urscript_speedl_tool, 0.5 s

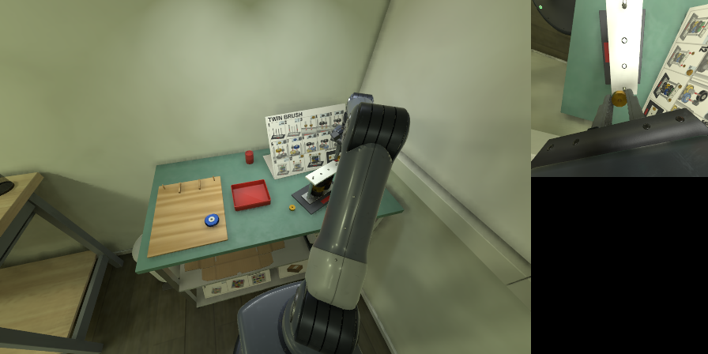R 307 528 619, 0 100 -1, -78 1 63, 25. Base. Head -16 46. Camera 1543, 0 72 69, 100 0 0

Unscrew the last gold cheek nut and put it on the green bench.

speedl(in_tool([0.025, -0.091, -0.002, 0.00, 0.00, 1.65]), a=5)
rq_move(217)
set_base([0.000, 0.000, 0.000])
set_head([0.00, 0.00])
